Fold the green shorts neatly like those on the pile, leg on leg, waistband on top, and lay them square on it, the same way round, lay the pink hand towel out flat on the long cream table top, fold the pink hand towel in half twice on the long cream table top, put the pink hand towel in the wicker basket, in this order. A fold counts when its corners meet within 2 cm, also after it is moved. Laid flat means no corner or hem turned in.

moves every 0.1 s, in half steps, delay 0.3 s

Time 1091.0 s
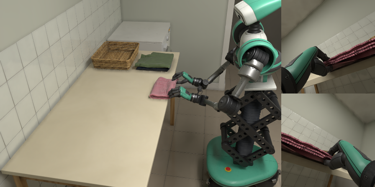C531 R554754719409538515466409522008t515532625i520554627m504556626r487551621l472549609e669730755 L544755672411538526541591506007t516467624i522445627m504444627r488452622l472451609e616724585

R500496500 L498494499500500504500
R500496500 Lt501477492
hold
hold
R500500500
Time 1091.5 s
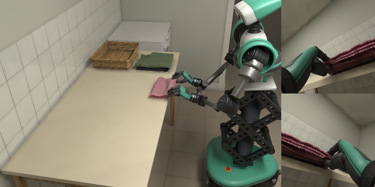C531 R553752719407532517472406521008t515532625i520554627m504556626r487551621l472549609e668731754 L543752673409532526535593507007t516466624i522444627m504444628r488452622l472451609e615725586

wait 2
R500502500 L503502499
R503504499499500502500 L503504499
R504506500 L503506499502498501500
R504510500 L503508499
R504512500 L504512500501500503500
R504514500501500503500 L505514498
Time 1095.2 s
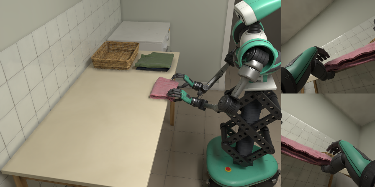C531 R555759718406530517474406521055t515512624i521582626m504582625r488582622l472584609e667732752 L545759672408531526534594508055t515488624i521419625m504418625r487418621l472416609e617727589

L501502498
R501502498500500500500 L503504499
hold
R500502500
L500500500
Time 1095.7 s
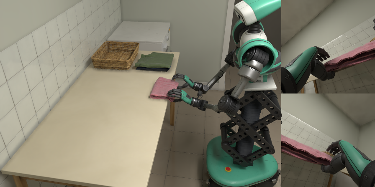C531 R555760718406530517474406522055t515512624i521582626m504582625r488582622l472584609e667732751 L545760672408530526533594507055t515488624i521419625m504418625r487418621l472416609e617727590

hold
hold
L500500500
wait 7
R502500501499500502500 L502500501501500503500
R503502499500500504500 L502502501
R503502499502500507500 L502502501502500505500
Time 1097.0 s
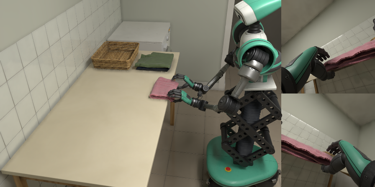C531 R555760718406530517474406522055t515512624i521582626m504582625r488582622l472584609e667732751 L545761672408530526533594507055t515488624i521419625m504418625r487418621l472416609e617727590

R503502499503502510500 L503502499503498510500
R502504501502502511500 L504504500502498511500
R503504499503502514500 L503506499503498514500
R503506499503502514500 L502506501503498514500
R503504499503502514500 L502504501503498514500
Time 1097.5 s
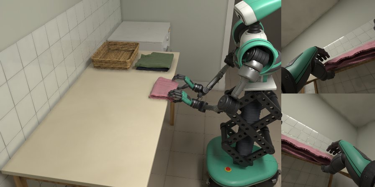C531 R556761718405524518480404521055t515512624i521582626m504582625r488582622l472584609e666733750 L546761672407525526528596509055t515488624i521419625m504418625r487418621l472416609e617728592

R500504500503502514500 L502504501503498514500
R501504498504502512500 L502504501503498514500
R501504498502502511500 L502502501502498511500
R500502500503502510500 L502502501503498510500
R500500500502502507500 L502502501502498507500
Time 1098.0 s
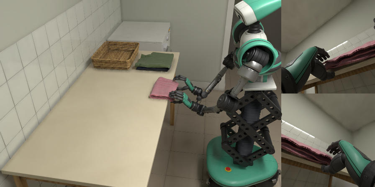C531 R556762718403511520493402518055t515512624i521582626m504582625r488582622l472584609e662734745 L546762672404511524514598513055t515488624i521419625m504418625r487418621l472416609e618730599

R500500500500502504500 L500502500500498504500
L500500500501500503500
hold
hold
hold
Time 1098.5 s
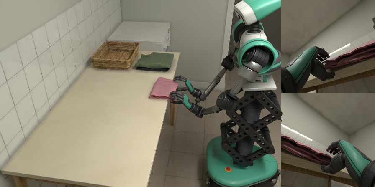C531 R556762718403504522500401516055t515512624i521582626m504582625r488582622l472584609e659735741 L546762672403504523507599515055t515488624i521419625m504418625r487418621l472416609e618731604

hold
R502500501502498501500t500495500i500506500m500506500r500506500l500506500 L500500500498500499500t500506500i500494500m500495500r500494500l500494500
R502500501502496501500t500494500l500505500 L500500500497502501500m500494500l501496500
R499500502504496500500 L500500500496504500500r500495500l501498500
R499500502505494498500l500501500 L500500500496504500500l500499500
R501500503507492498500 L500500500493506502500
R501500503507492498500 L500500500491508501500
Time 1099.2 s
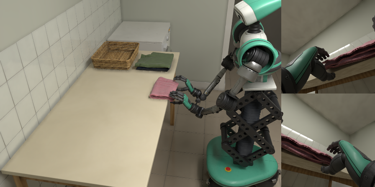C531 R556762718402503520500401515064t515507624i521587626m504587625r488587622l472589609e659735741 L546762672403503524507599513064t515493624i521414625m504414625r487413621l473412609e618731604

R499500502507490498500r500501500 L498500499491508501500
R499502502509490499500 L498500499493508502500
R499502504509490499500 L498500499493508502500
R499500504507490498500 L498500499491506501500
R499500502507490498500 L497500501491506501500
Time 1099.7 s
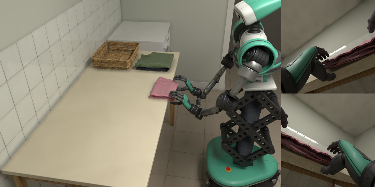C531 R556762718401504513497400508067t515506624i521587626m504587625r488588622l472590609e659733745 L546762672405504530506600506066t515494624i521413625m504412625r487412621l472410609e617730601

R497500501507492498500 L497502501493506502500
R494500504505496498500 L494502500496504500500
R490500503501498498500 L491500501499502497500
R489502502 L489500502
R489502500499500497500 L489500502
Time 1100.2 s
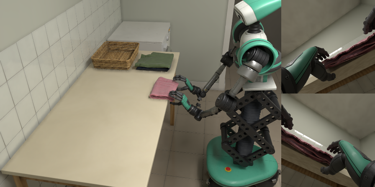C531 R556763719400505505495400501067t515506624i521587626m504587625r488588622l472590609e659731750 L545763672406505535505600499066t515494624i521413625m504412625r487412621l472410609e615728598

R491500501 L489500502
R490500503 L490500503
R489500502 L490500503499500497500
R489500502 L490502503
R490500503 L489502500500500500500
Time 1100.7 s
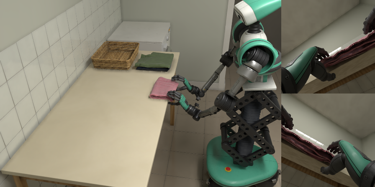C531 R553763719400506505494400501067t515506624i521587626m504587625r488588622l472590609e657731749 L542763673407506535506600499066t515494624i521413625m504412625r487412621l472410609e614728599

R490500503 L490502503
R491502501 L490502503
R493504502 L493504502
R496508500 L496506500
R498510499 L498508499
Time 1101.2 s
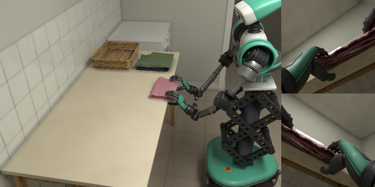C531 R550763720400506505494400501067t515506624i521587626m504587625r488588622l472590609e655731748 L540764674407507536507600498066t515494624i521413625m504412625r487412621l472410609e614728601

R500508500 L500508500
R500506500 L500508500
R500506500 L500506500
L500504500
R500502500 L502502501
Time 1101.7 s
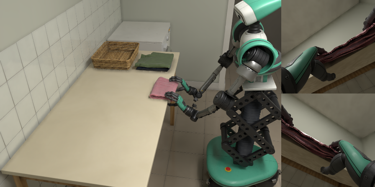C531 R549766720400506505494400501067t515506624i521587626m504588625r488588622l472590609e653731746 L539765674407507536507600499066t515494624i521413625m504412625r487412621l472410609e614728603

hold
hold
Rm500500501 L500500500
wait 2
Rm501499500 L500500500
R500502500 L500502500
hold
R500502500m500499500 L500504500
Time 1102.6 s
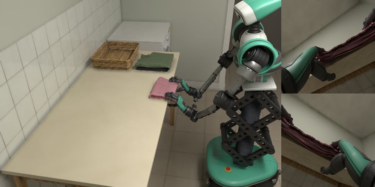C531 R549766720400506505494400501067t515506624i521588626m504588626r488588622l472590609e653732745 L539766674407507535507600498067t515494624i521412625m504412625r487412621l472410609e614728604

R500504500 L500504500m501501500
R498506499501500498500 L500506500500502500500
Rm500498499
R500504500 L500504500
R500504500i500498499 Li500502500m500502500
